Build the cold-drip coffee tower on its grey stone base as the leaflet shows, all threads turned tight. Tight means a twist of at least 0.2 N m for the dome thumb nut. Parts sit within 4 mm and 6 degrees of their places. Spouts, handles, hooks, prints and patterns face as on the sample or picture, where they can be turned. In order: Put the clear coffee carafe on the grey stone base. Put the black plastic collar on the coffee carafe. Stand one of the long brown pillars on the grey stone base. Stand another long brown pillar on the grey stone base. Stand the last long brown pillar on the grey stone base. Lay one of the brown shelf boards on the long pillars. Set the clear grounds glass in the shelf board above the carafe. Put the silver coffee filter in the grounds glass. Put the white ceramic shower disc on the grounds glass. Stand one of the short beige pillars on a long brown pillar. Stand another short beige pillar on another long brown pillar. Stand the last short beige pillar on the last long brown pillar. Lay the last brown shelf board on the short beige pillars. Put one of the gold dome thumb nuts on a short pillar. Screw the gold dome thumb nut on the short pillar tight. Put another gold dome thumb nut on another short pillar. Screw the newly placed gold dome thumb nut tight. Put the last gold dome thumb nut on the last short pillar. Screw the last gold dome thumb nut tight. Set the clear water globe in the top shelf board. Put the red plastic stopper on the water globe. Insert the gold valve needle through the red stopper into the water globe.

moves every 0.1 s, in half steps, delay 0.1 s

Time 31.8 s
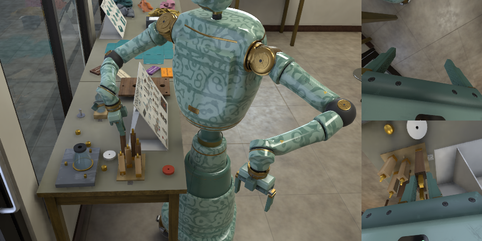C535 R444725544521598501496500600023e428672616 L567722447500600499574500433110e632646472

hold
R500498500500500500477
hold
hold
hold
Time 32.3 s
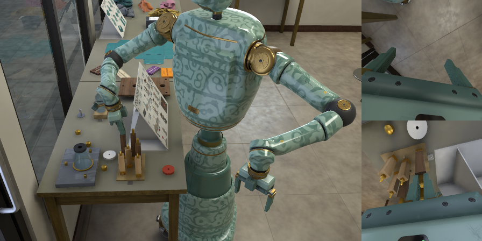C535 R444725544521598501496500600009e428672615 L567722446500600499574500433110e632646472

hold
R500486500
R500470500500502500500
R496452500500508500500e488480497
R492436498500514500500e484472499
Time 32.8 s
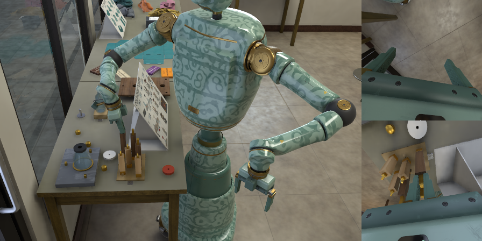C535 R444722544521598501497500600009e427671615 L567722446500600499574500433110e632646472

R476420490500528500500
R458410484500540500500
R440412479500548500500
R429422475500552500500
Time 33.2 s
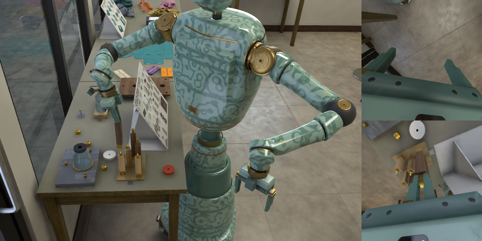C535 R439706542520598496517500599009e422662615 L567722446500600499574500433110e632646472

R417440470500554500500
R406456466500556500500
R400474464500558500500
R395490464499558502500
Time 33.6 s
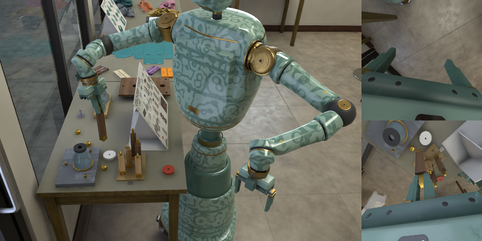C535 R418692534518598488559499581009e418651610 L567722447500600499574500433110e632646472

R394498463499558502500
R395500464501556503500
R405504467501552503500
R415510471501546503500
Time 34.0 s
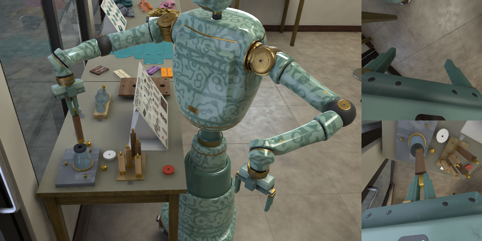C535 R398691527512598483585499553009e419649603 L567722447500600499574500433110e632646472

R434532478499540502500
R456560484499538502500
R475582491501538503500
R486588496501534503500
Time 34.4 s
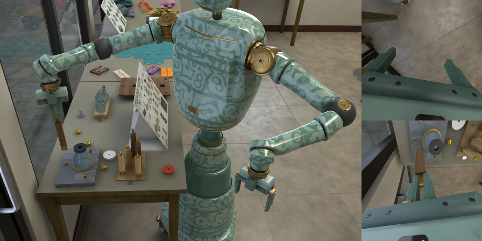C535 R383698522506598480597499523009e421650593 L567722446500600499574500433110e632646472

R496572500499520502500
R499550502
R502526501
R502508501502500501500
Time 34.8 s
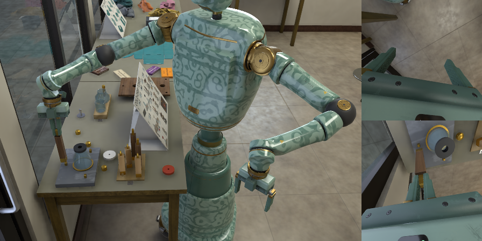C535 R381713522502598479600500507009e423656592 L567722447500600499574500433110e632646472

hold
R502498501500500500500
R502500501
R501502506
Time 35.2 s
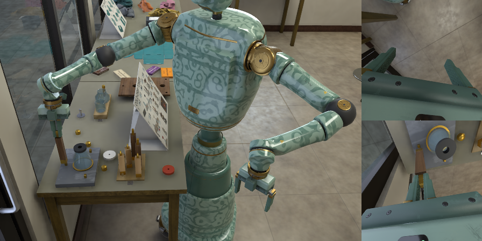C535 R381714522501598480600500507009e423656591 L567722446500600499574500433110e632646472

R502502508
R501502510
R501504510
R499504509
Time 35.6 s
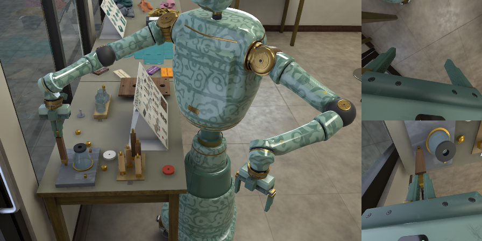C535 R381715524501598480600500507009e423657593 L567722446500600499574500433110e632646472

R499504509
R501506510
R502506508497498501500
R501508503
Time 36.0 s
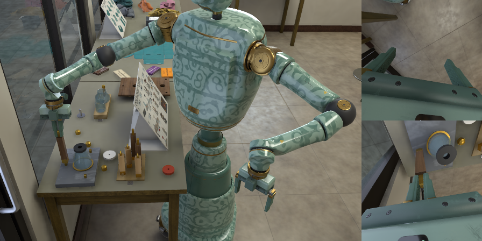C535 R381716525501598479600500507009e423658595 L567722446500600499574500433110e632646472

R499508502500500500500
R500510500
R502510501
R502510501500498500500
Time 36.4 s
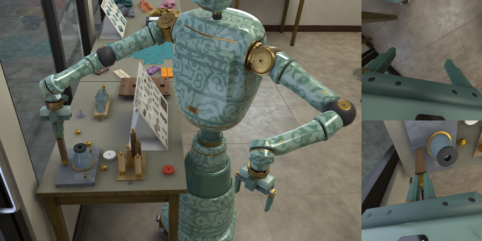C535 R381718526501598479600501508009e423659595 L567722446500600499574500433110e632646472

R502514501500496500500
R502516501500494500500
R502518501500494500500
R502520501
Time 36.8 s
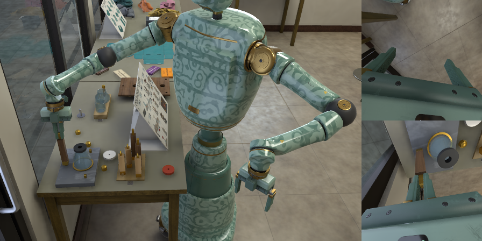C535 R381720526501598479599501511009e423659595 L567722447500600499574500433110e632646472

R500520500501498498500
R500520500
R502520501
R502520501
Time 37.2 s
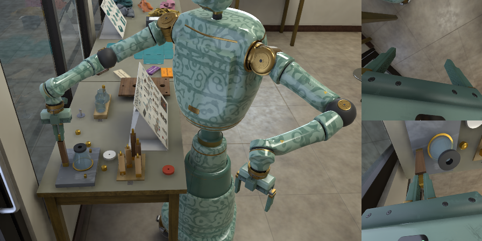C535 R381722525502598479599501512010e424660594 L567722447500600499574500433110e632646472

R501522503
R501526503
R501530503
R502532504
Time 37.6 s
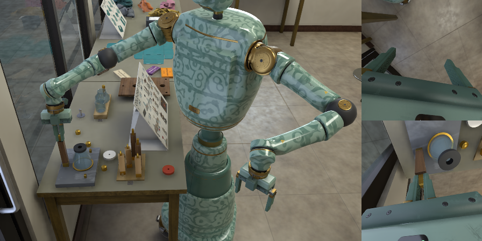C535 R381722525502598478599501512009e424660593 L568722447499600499574500433110e632646472

hold
R496502500500500500500
hold
hold
hold
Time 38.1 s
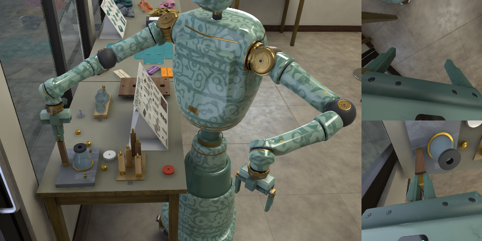C535 R381722525503598479599499512009e424660593 L567722446500600499574500433110e632646472

hold
hold
R500500500500500500500
hold
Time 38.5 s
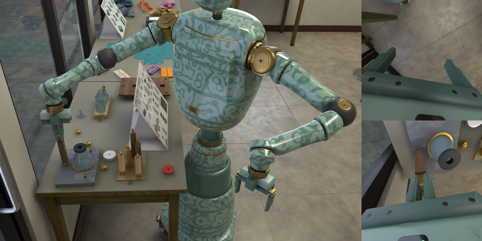C535 R381722525503598479599500512009e424660593 L567722446500600499574500433110e632646472

R500500500
hold
hold
R500498500
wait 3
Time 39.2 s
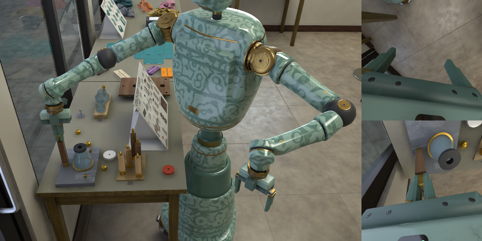C535 R381722525503598479599500512009e424660593 L567722446500600499574500433110e632646472

R500500500500500500513
hold
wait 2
R499496502
R499484502499500502500
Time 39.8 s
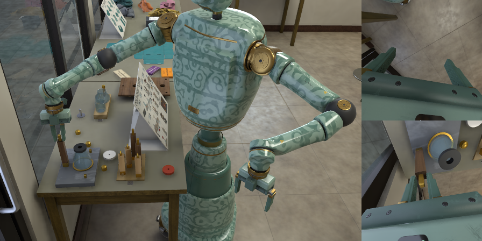C535 R381722525503598479599500512022e424660593 L567722447500600499574500433110e632646472

R500466500
R503450502502500501500
R516444505504500500500
R541452509507500500500
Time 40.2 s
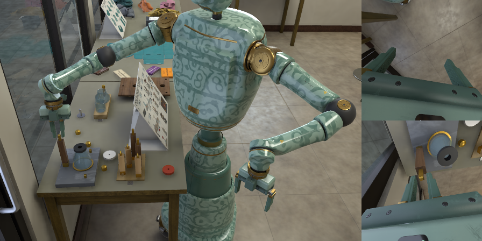C535 R381714525502598479599501512022e422657596 L567722447500600499574500433110e632646472

R565468517511500502500
R587484523513500501500
R602492525516502501500
R608496527519502500500
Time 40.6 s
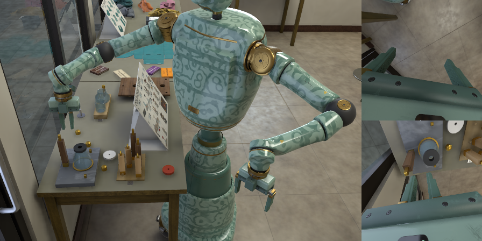C535 R394708528500599486599501512022e421656603 L567722447500600499574500433110e632646472

R606498526519500500500
R606498526519500500500
R606498526519500500500
R606498526519500500500
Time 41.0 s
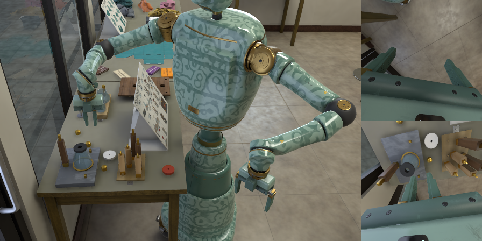C535 R419707534499600500599501511022e420654606 L567722447500600499574500433110e632646472

R608498527519502500500
R608498527519502500500
R602504525518500502500
R589514520514500499500
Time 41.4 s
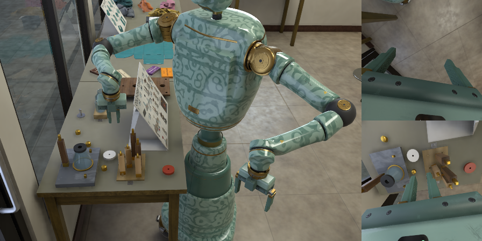C535 R439706539498599512600501510022e419652602 L567722447500600499574500433110e632646472

R568524516510500499500
R540530511507500500500
R517528506506500499500
R506516501
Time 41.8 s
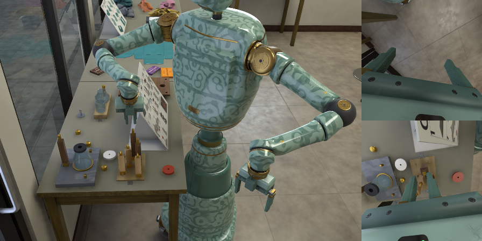C535 R454711542497598520599501510022e421653595 L567722446500600499574500433110e632646472

hold
hold
R500514500498502499500
R500532500
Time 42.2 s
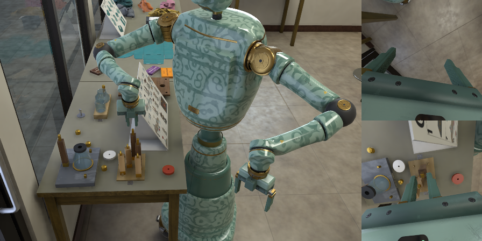C535 R455713542498598521599500510022e422654594 L567722446500600499574500433110e632646472

R501542503e512536507
R502544501
R500538500
R500526500
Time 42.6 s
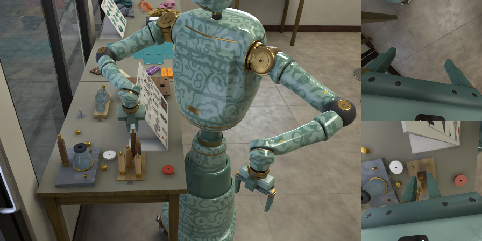C535 R455722542498598520600500509022e424661596 L567722447500600499574500433110e632646472

R500512500
hold
hold
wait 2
R500500500500500500477
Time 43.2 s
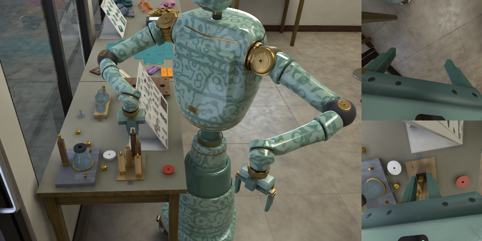C535 R455725542498598520600500509022e425663596 L567722446500600499574500433110e632646472

hold
hold
hold
R502492501
R502482501
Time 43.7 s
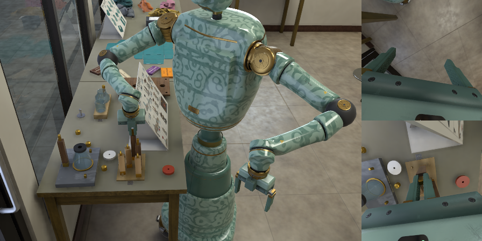C535 R455725542498598520600500509009e425663596 L567722446500600499574500433110e632646472

R497466501500496500500
R494452501500492500500
R480444497500480500500
R455442493500464500500
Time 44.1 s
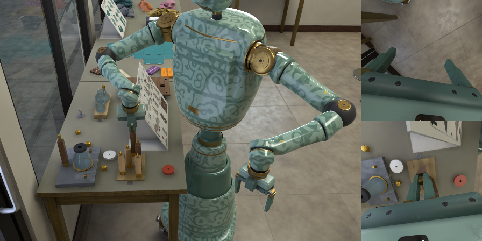C535 R454717542497598520599500514009e422656595 L567722446500600499574500433110e632646472

R435446491500452500500e490478513
R423452488500446500500
R420462486502442501500
R419468478501442503500
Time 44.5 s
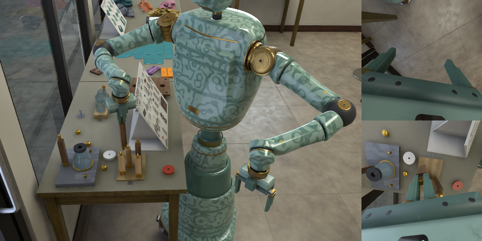C535 R439706540491598518587499549009e420652598 L567722447500600499574500433110e632646472

R425474470499442502500
R429482459500442500500
R436492447500442500500
R446502436499442502500
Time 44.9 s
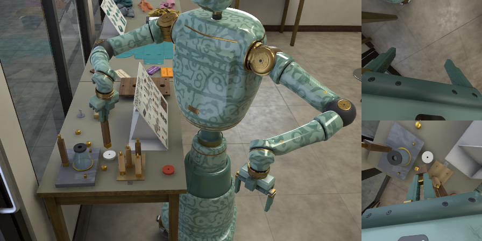C535 R423701532484598513558499582009e421655595 L567722447500600499574500433110e632646472

R454512427499442502500
R459520421497442501500
R466530422497444501500
R472540431498450503500
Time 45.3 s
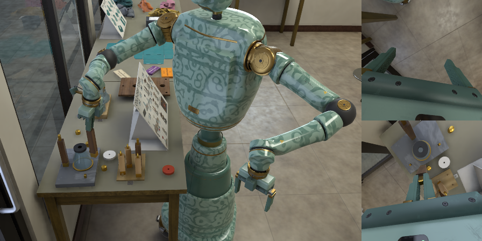C535 R414704519481598506523499597009e426660587 L567722446500600499574500433110e632646472

R481542451498462503500
R492538474497476501500
R499528490497488501500
hold
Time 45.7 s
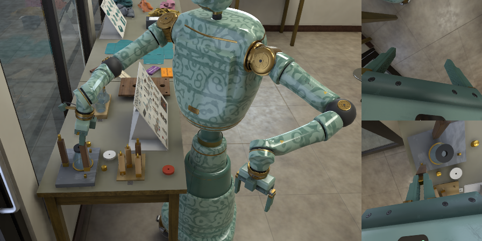C535 R409712508480598499495499600009e432664580 L567722446500600499574500433110e632646472

hold
hold
hold
R498500499
